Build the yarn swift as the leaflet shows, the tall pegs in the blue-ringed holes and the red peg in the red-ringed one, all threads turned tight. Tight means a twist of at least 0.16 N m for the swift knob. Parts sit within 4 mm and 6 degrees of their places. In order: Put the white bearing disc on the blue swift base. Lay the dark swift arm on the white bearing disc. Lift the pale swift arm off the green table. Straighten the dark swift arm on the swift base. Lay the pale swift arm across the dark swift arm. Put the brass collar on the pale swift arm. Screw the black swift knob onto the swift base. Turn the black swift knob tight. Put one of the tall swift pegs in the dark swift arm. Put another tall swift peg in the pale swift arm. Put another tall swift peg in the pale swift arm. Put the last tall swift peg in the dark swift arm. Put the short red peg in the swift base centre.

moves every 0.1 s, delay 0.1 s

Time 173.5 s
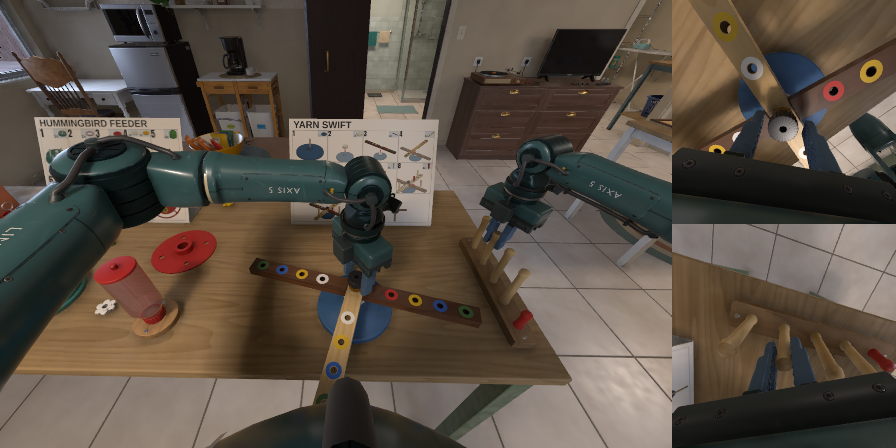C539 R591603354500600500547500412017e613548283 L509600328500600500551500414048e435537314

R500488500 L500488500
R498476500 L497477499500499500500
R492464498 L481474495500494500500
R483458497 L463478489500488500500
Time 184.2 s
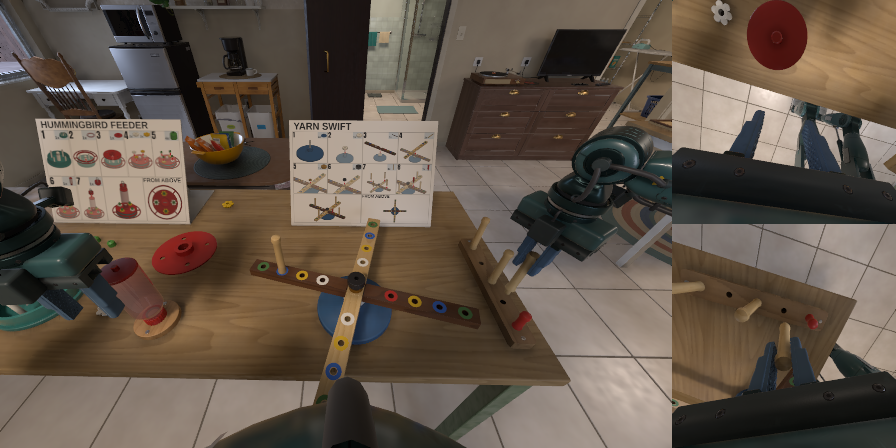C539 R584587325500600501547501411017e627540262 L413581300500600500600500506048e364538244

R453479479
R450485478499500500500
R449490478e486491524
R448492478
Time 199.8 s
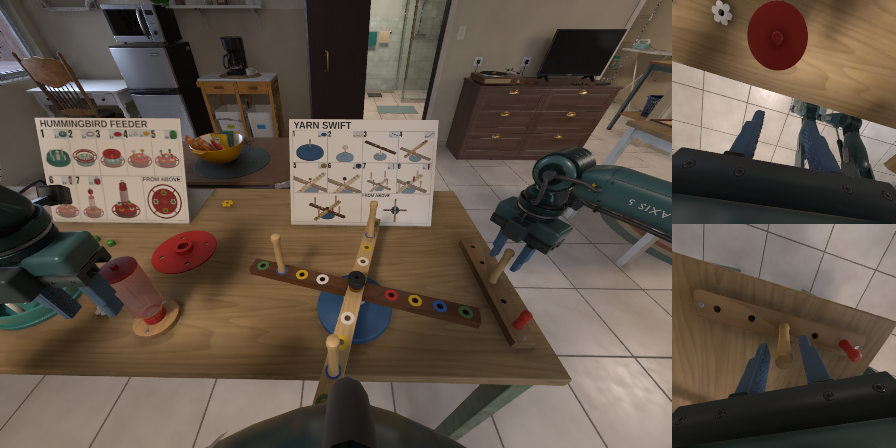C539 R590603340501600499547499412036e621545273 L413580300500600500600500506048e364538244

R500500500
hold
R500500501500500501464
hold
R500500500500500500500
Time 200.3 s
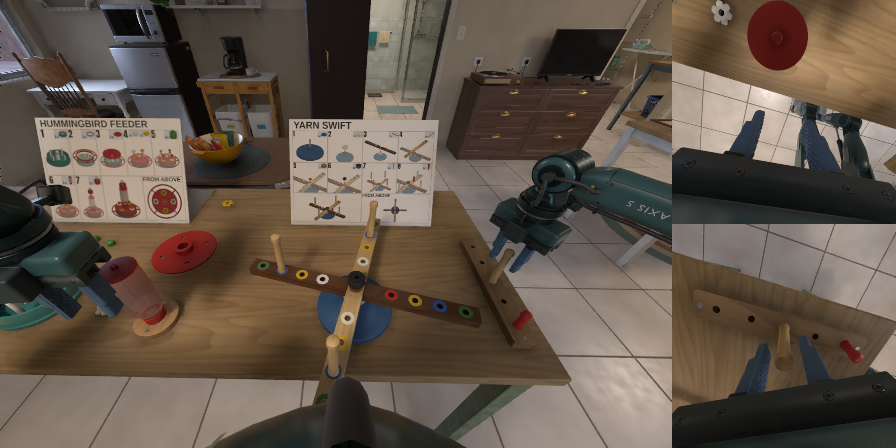C539 R590603340500600500547500412033e621545273 L413580300500600500600500506048e364538244

hold
hold
hold
R500498500
R500489500
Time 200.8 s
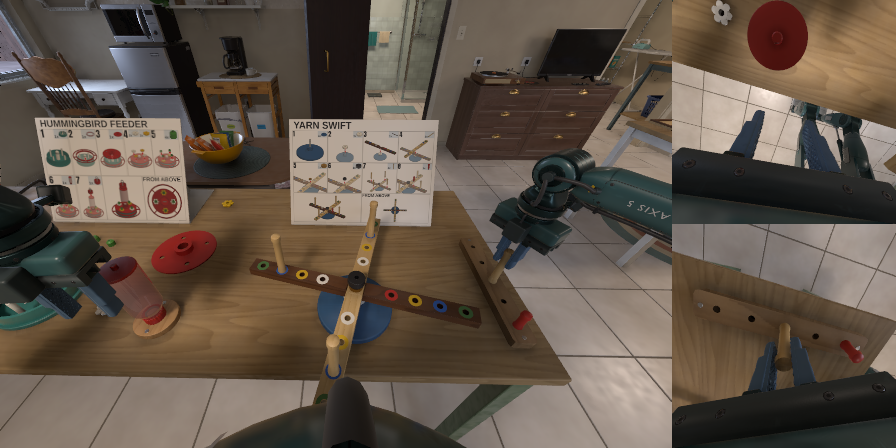C539 R590603340500600500547500412017e621545273 L413580300500600500600500506048e364538244

R498477499
R492467495e501486500
R485463490
R474467483
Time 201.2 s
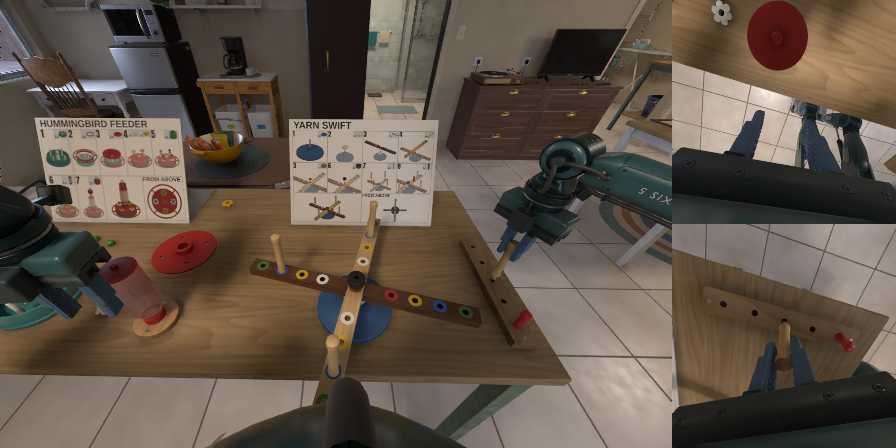C539 R588595340500600500547500411017e621542273 L413580300500600500600500506048e364538244

R464474478
R458482475
R457485474
R456488473
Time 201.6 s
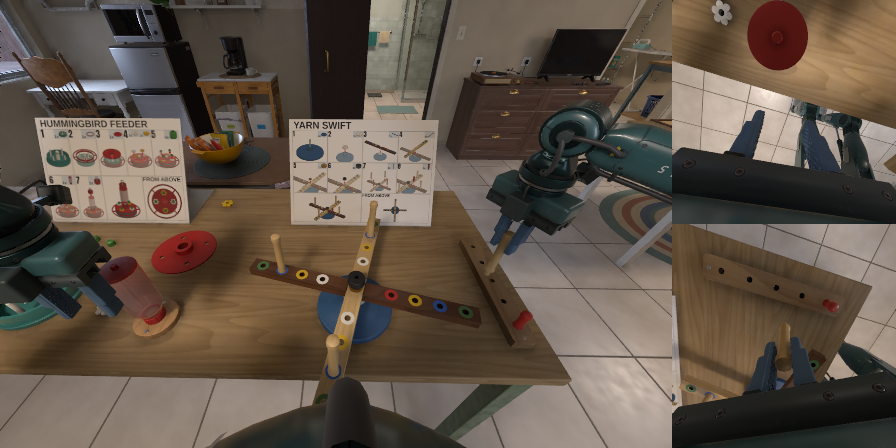C539 R574583332500600500547500411017e621538274 L413580300500600500600500506048e364538244

R457489473
R458493474
R461499477e487496516
R472507484e490499512
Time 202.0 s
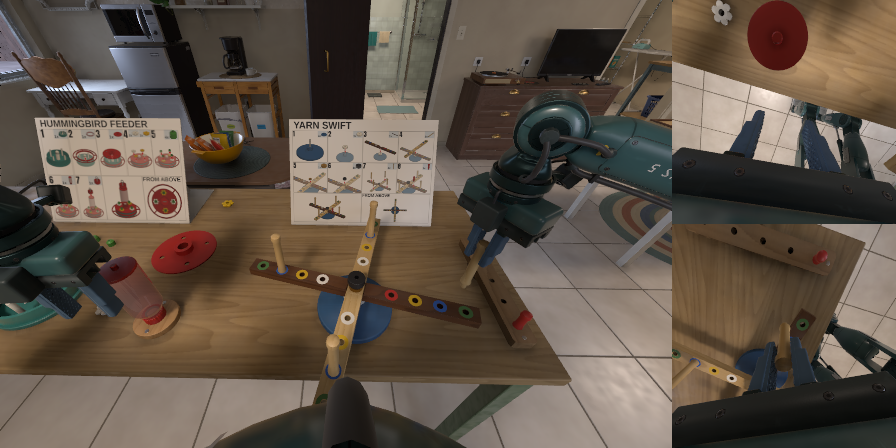C539 R556578320500600500547500411017e617537279 L413580300500600500600500506048e364538244

R484512491e494503507
R494510496e498503502
hold
hold
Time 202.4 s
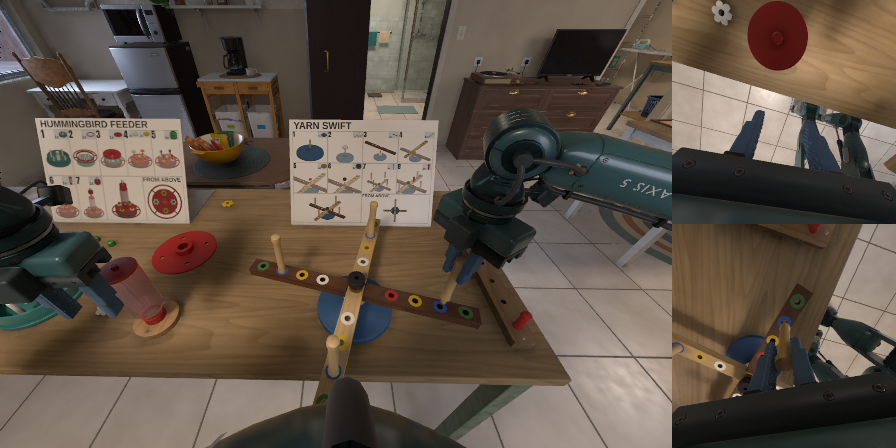C539 R548582316500600500547500411017e614537283 L413580300500600500600500506048e364538244

hold
R500502501
R499504502
R499506501
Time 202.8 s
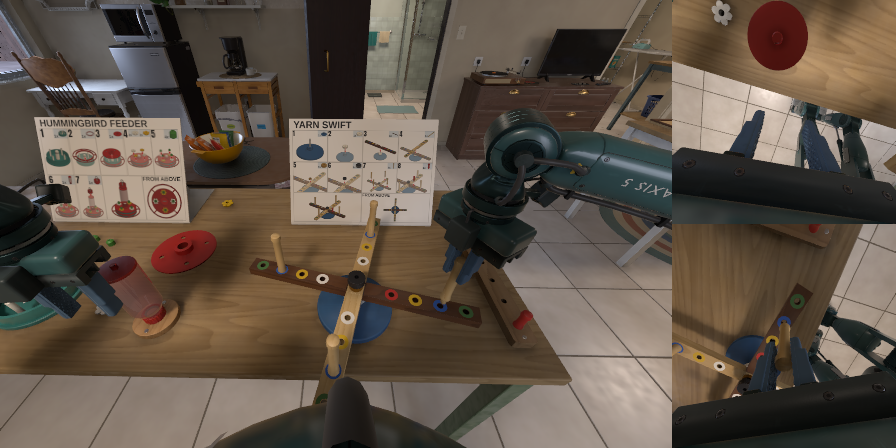C539 R548582316500600500547500411017e614537282 L413580300500600500600500506048e364538244

R500507500
R500508500
R500508500
R500508500
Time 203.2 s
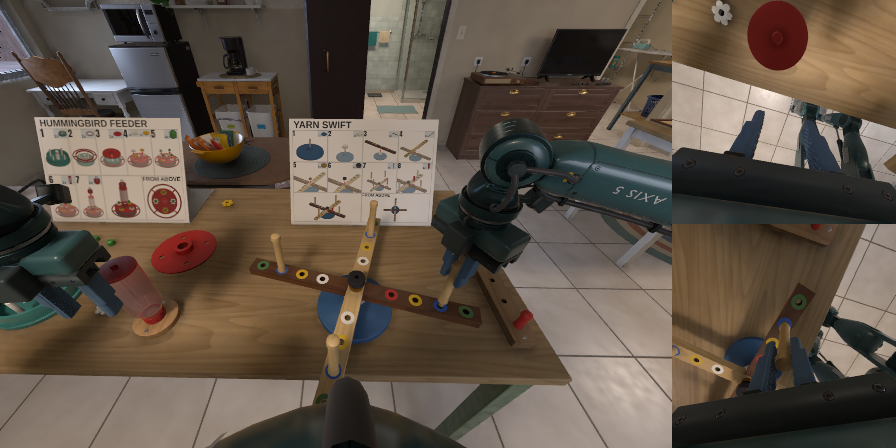C539 R547585316500600500547500411017e614538283 L413580300500600500600500506048e364538244

R500508500
R500507500
R500505500
R500503500
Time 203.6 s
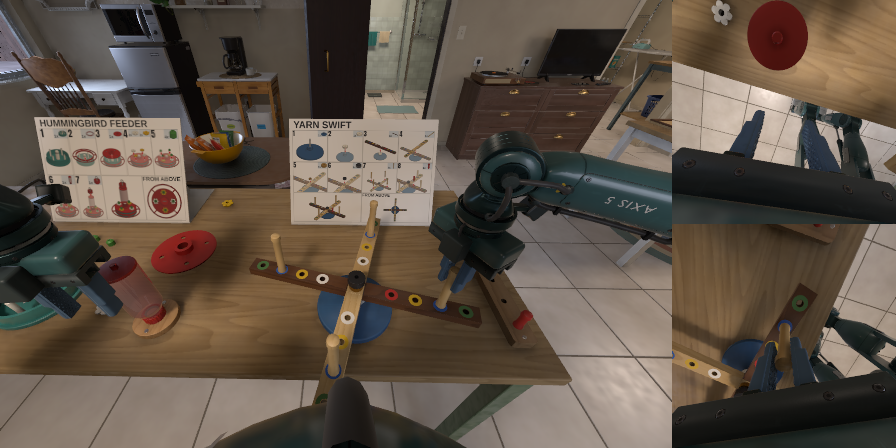C539 R547588316500600500547500412017e614540283 L413580300500600500600500506048e364538244

hold
hold
hold
R500500500500500500519
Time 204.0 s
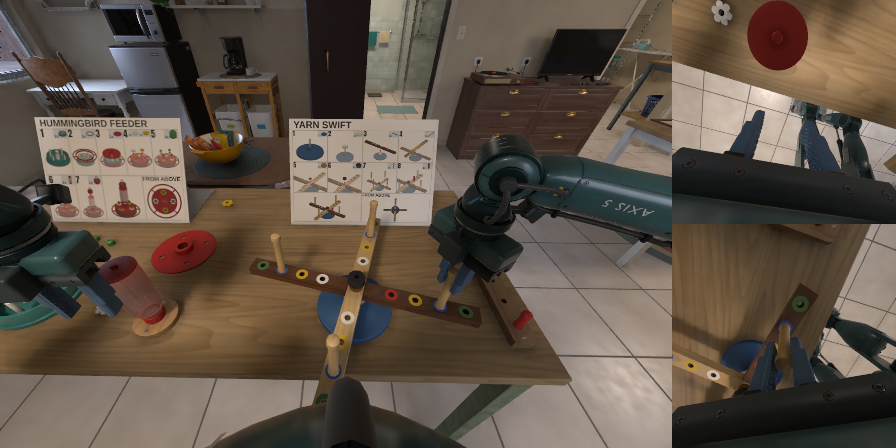C539 R547589316500600500547500412017e614540282 L413580300500600500600500506048e364538244

hold
hold
hold
R500494500
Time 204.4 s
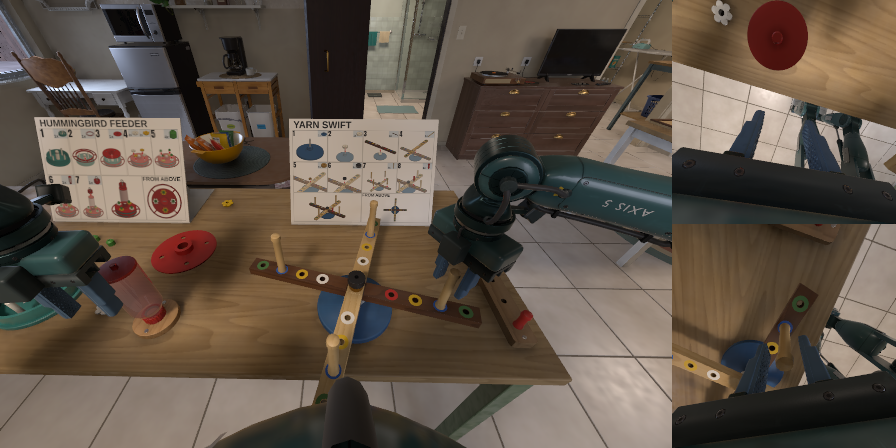C539 R547589316500600500547500412036e614540282 L413580300500600500600500506048e364538244

R500484500
R501471500
R503460500
R514463499
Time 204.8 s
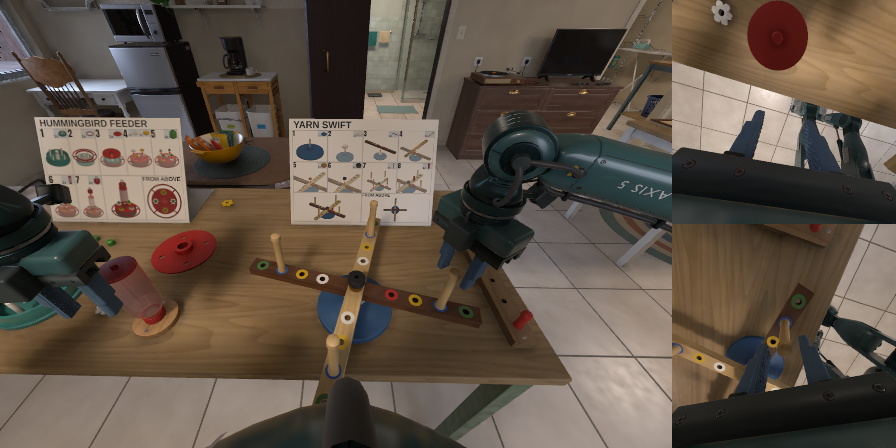C539 R548580316500600500547500411036e614537283 L413580300500600500600500506048e364538244

R532479497
R546496497
R550508497
R549516497500500499500
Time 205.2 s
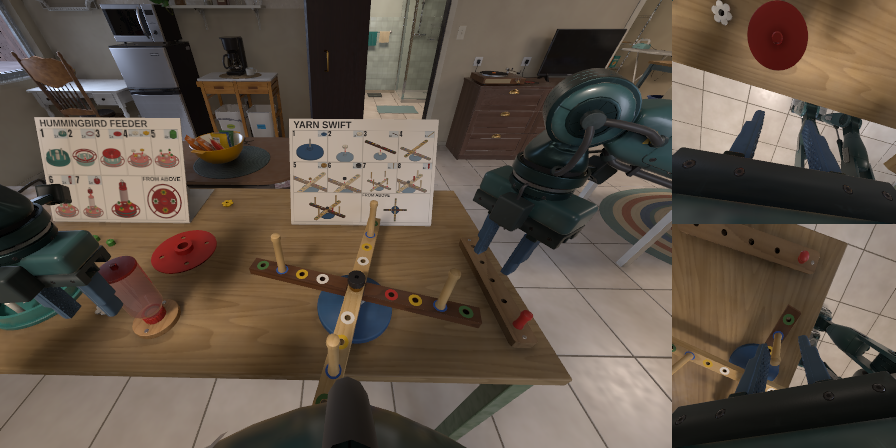C539 R562573315499600500547500411036e620535275 L413580300500600500600500506048e364538244

R546522497e519505462
R542528498
R537534499
R529540499
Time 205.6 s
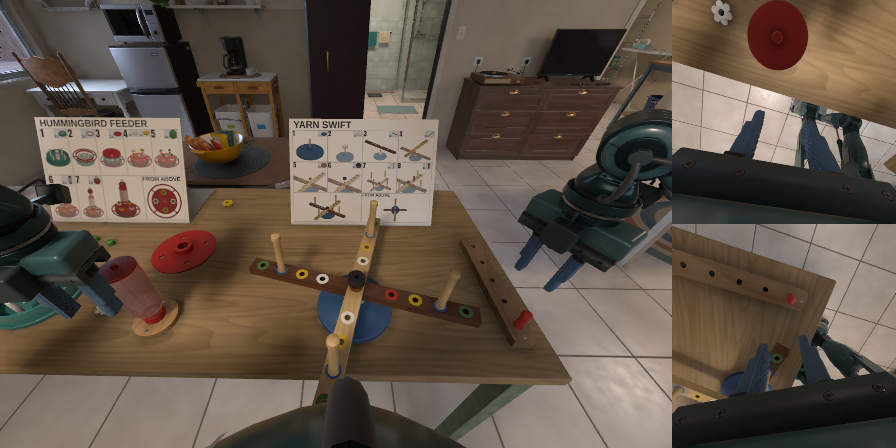C539 R581583314500600500547500412036e628538259 L413580300500600500600500506048e364538244

R520543499
R511539499
R505530500
R501524500
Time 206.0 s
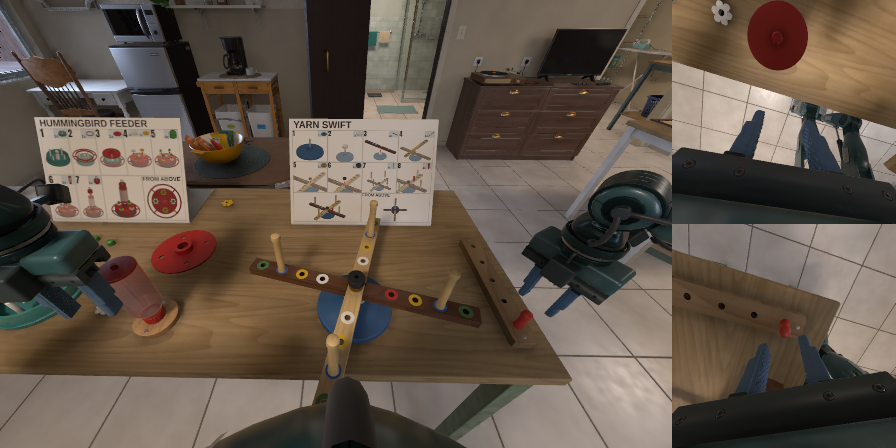C539 R589600313500600500547499412036e631542252 L413580300500600500600500506048e364538244

R500525500
R500525501
R499522501
R499514501
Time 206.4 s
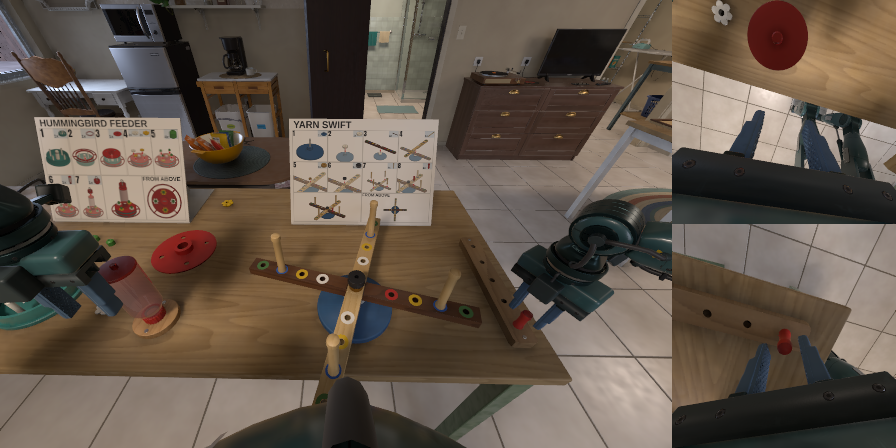C539 R589610313501600500547499412036e630544252 L413580300500600500600500506048e364538244

R500506500
hold
hold
hold
R500500500500500500464
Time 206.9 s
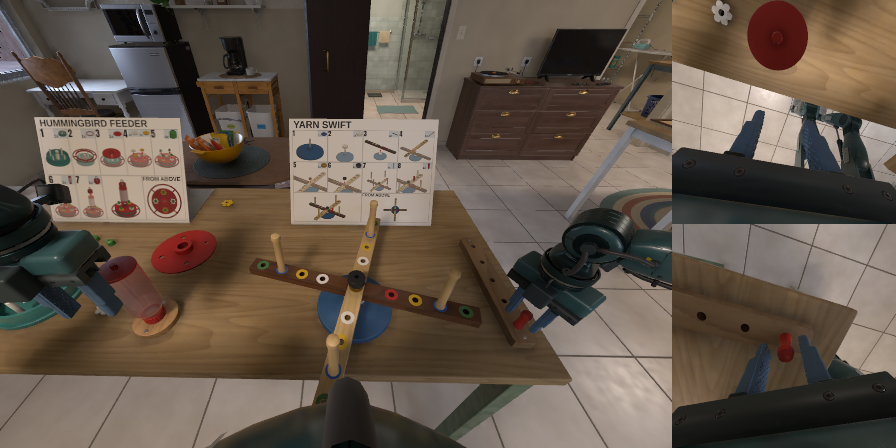C539 R589613313501600500547499412036e630545252 L413580300500600500600500506048e364538244

hold
hold
hold
hold
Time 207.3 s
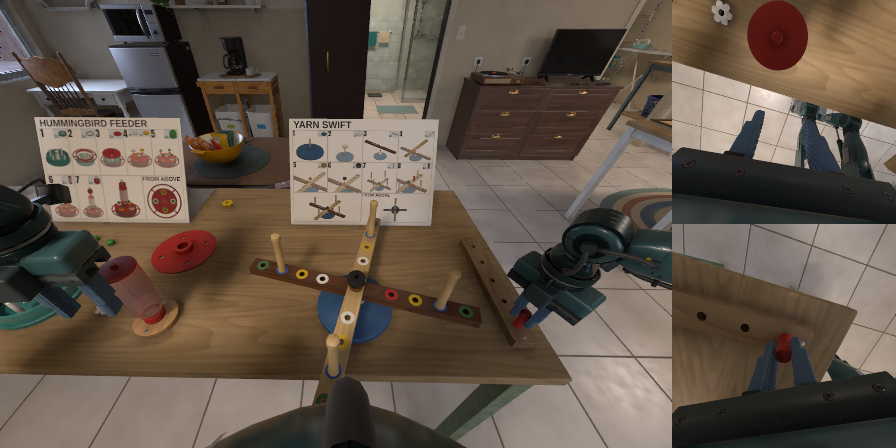C539 R589613313501600500547500412017e630545252 L413580300500600500600500506048e364538244

hold
R500494500
R500484499
R498471501
R496461504
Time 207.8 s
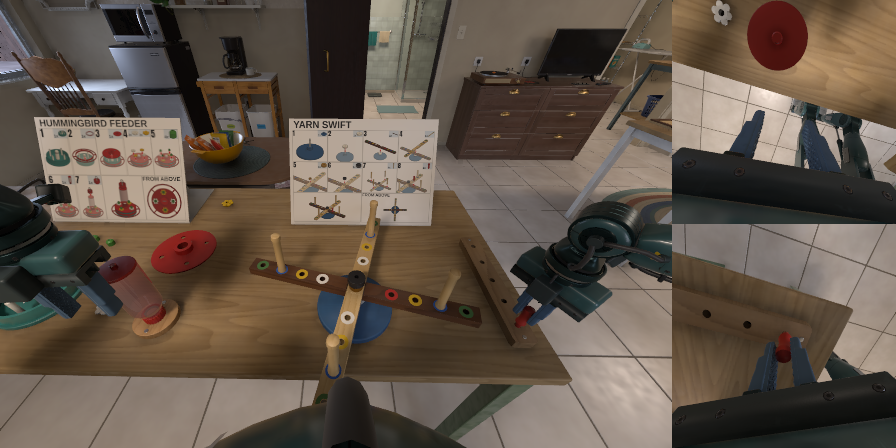C539 R589608313501600500547500412017e630544252 L413580300500600500600500506048e364538244

R490459512
R481464522e491492529
R473473530e485491540
R469483536e479495545
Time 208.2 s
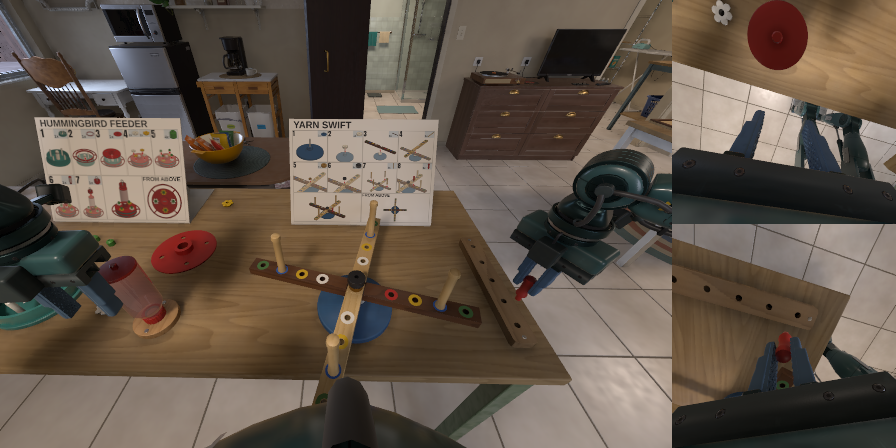C539 R583593320500600500547500412017e629542258 L413580300500600500600500506048e364538244

R465491536
R462495534
R458496527
R453496518
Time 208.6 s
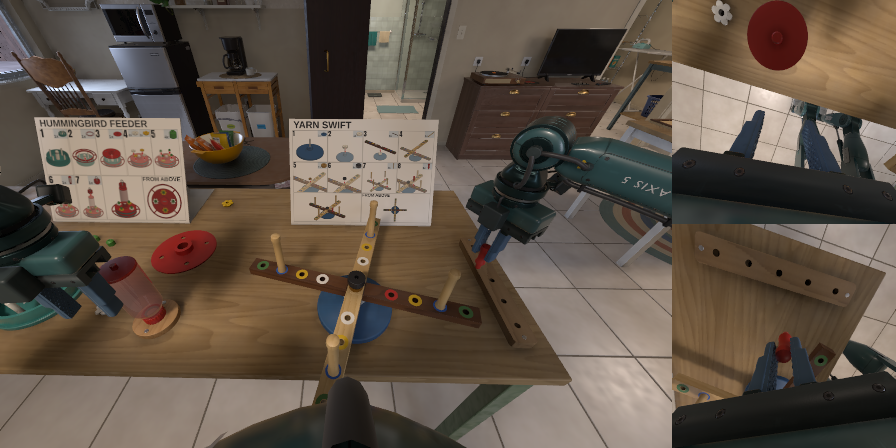C539 R568589335501600499547499411017e618540277 L413580300500600500600500506048e364538244

R451496505
R451497492
R453497482
R455497476
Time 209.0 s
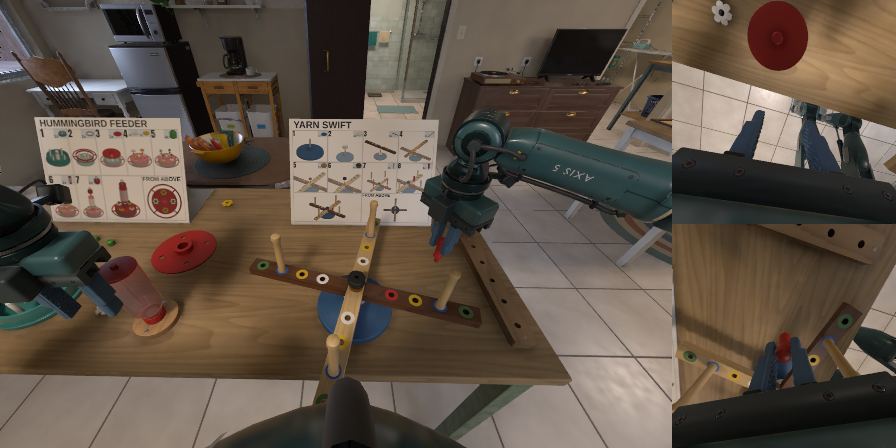C539 R547587335501600500547500411017e607540290 L413580300500600500600500506048e364538244

R458500473
R460504473e481498514
R468510479
R480514488
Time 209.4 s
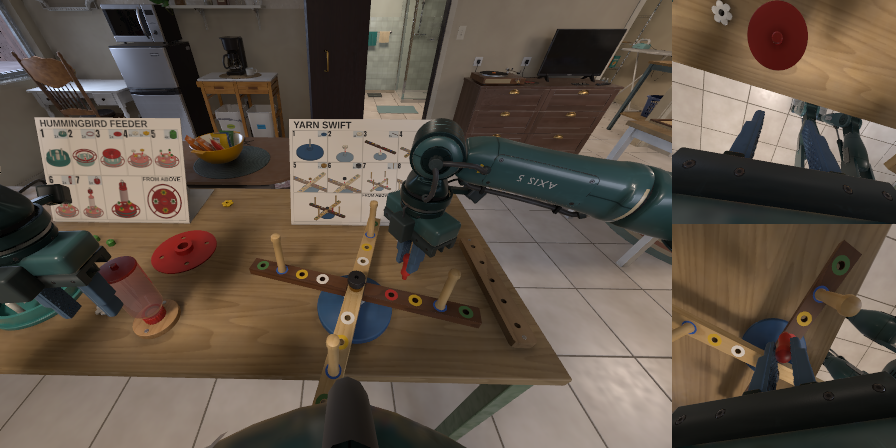C539 R529588325501600500547500412017e599540296 L413580300500600500600500506048e364538244

R491514494
R497507498
hold
hold
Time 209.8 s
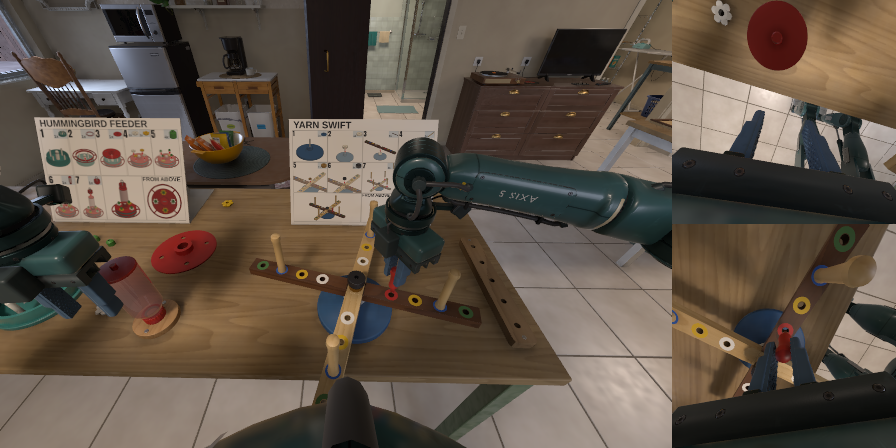C539 R526592322501600500546500411017e596542298 L413580300500600500600500506048e364538244

R500500500
R501501500501500501500
R501504499503500502500
R501506499503500501500
R501507499502500500500
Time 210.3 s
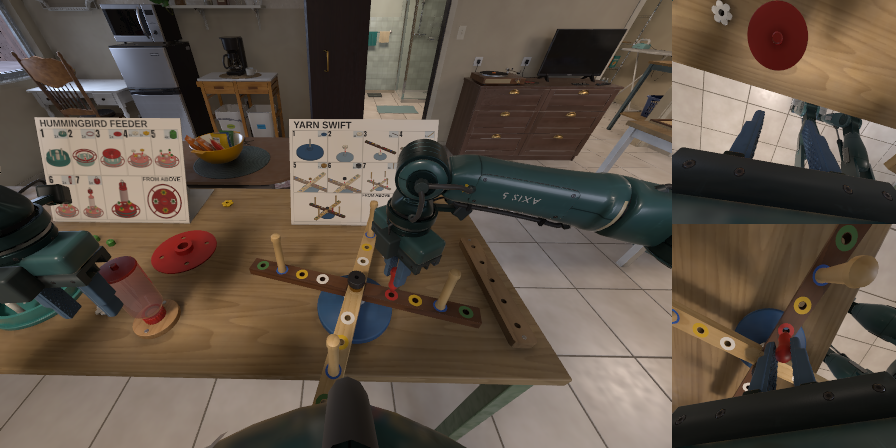C539 R526593322499600502547502412017e597542297 L413580300500600500600500506048e364538244

R500508500
R500509500
R500508500
R500508500
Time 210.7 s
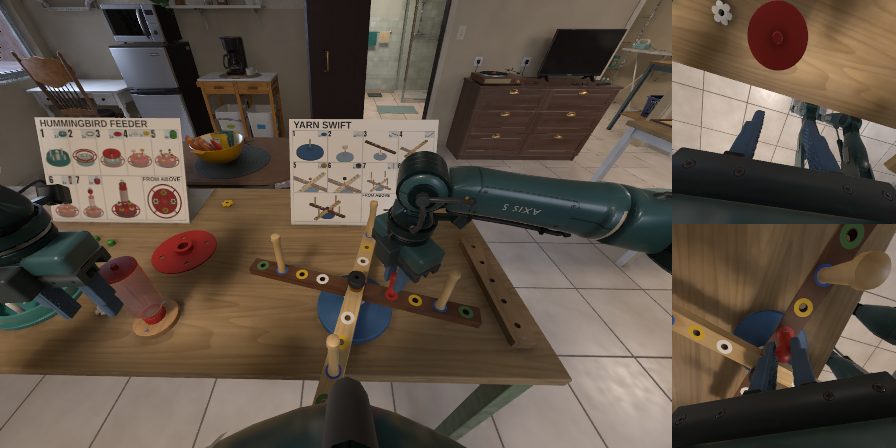C539 R526596322499600504547504412017e597544297 L413580300500600500600500506048e364538244

R500507500
R500506500
R500504500
hold
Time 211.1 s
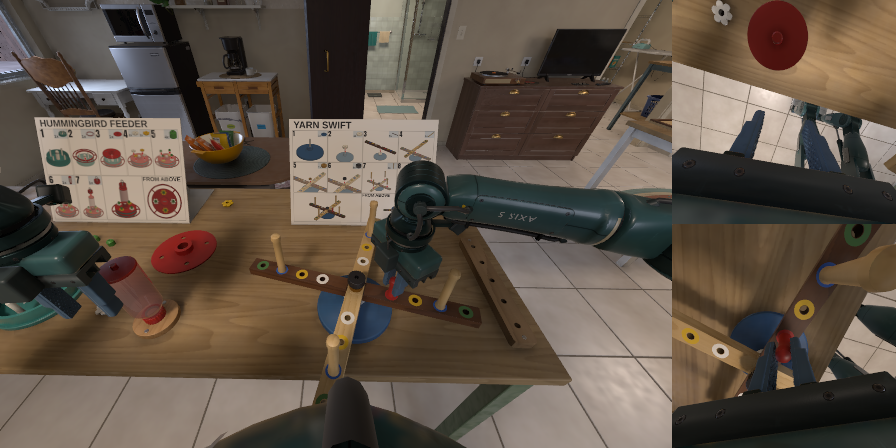C539 R526599322499600504547504412017e597545297 L413580300500600500600500506048e364538244

hold
hold
R500500500500500500519
hold
hold
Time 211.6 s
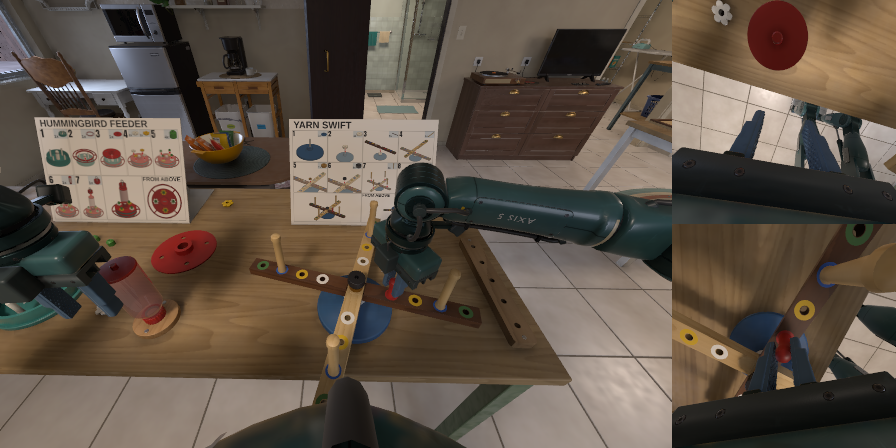C539 R526600322499600504547504412017e597545297 L413580300500600500600500506048e364538244

hold
hold
hold
R500495500
R500484500
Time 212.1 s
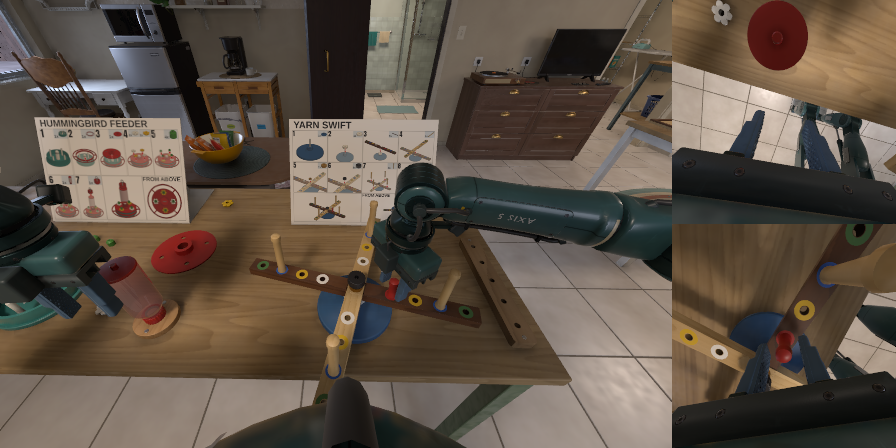C539 R526600322499600504547504412036e597545297 L413580300500600500600500506048e364538244

R503473504500500500534
R507466511
R514466521499500500500
R521472531
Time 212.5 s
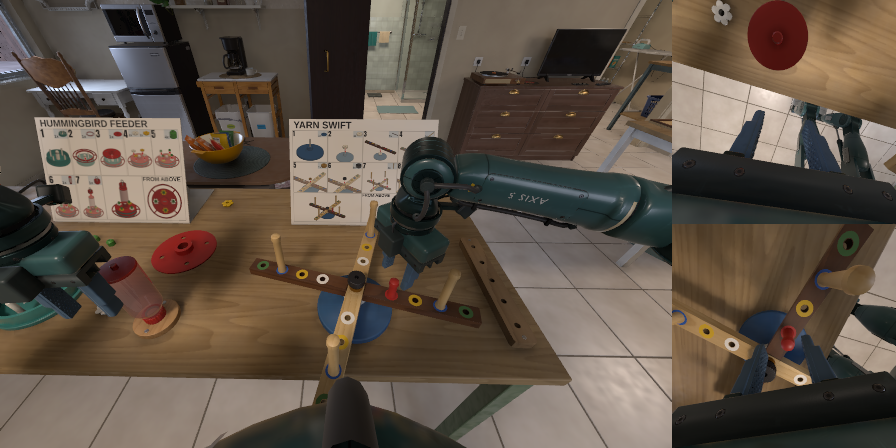C539 R527590324499600504547504412048e598541297 L413580300500600500600500506048e364538244

R528477534499500500500
R534479531499500500500
R539479525499500499500
R543480517
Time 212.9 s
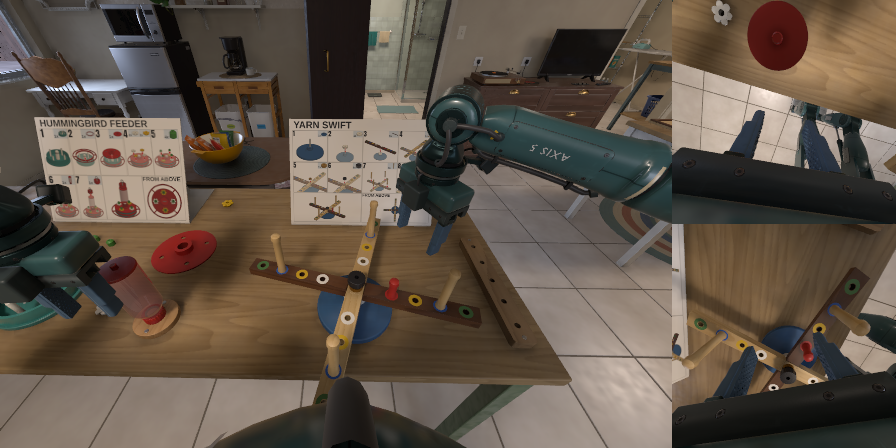C539 R539579337499600502547502412070e601536295 L413580300500600500600500506048e364538244

R545480511
R545481506499500500500
R538484502
R529488501
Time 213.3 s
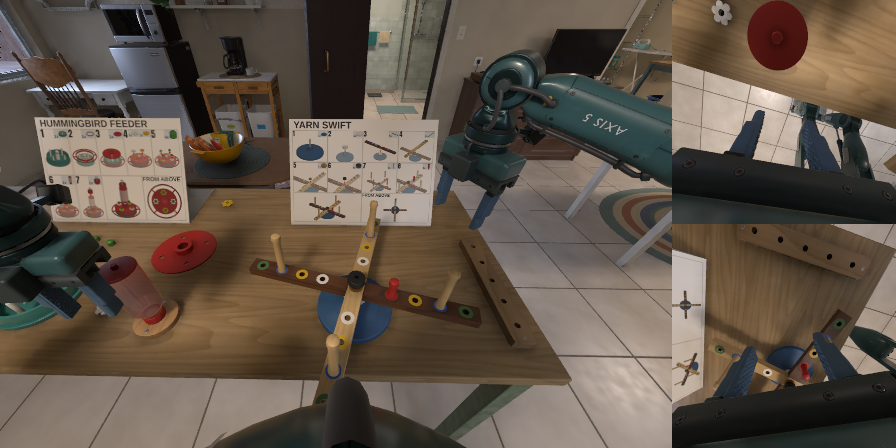C539 R557571342499600501547501412070e607533289 L413580300500600500600500506048e364538244

R518493500500500499500
hold
R502500500
R500500500
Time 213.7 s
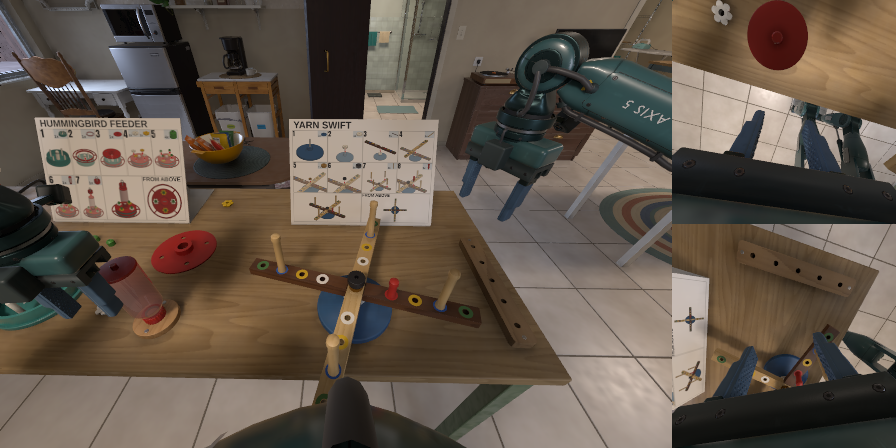C539 R566567342499600500547501412070e611532286 L413580300500600500600500506048e364538244

R500500500
hold
hold
hold
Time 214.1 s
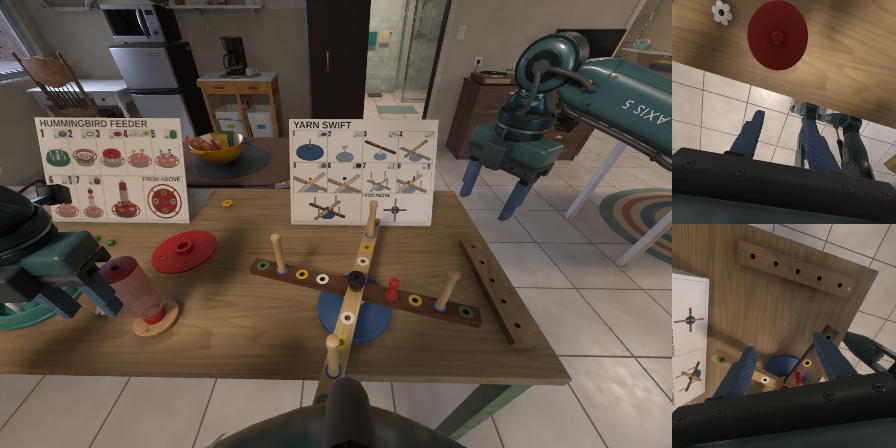C539 R566567342500600500547500412070e611532286 L413580300500600500600500506048e364538244

hold
hold
hold
hold
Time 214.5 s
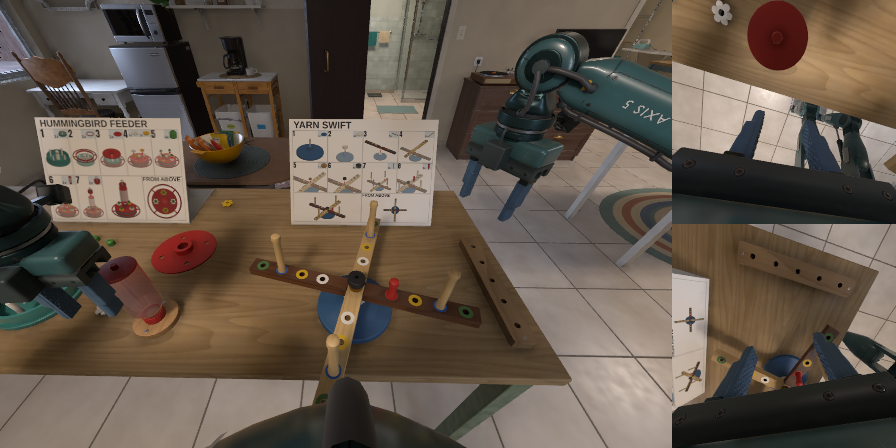C539 R566567342500600500547500412070e611532286 L413580300500600500600500506048e364538244

done
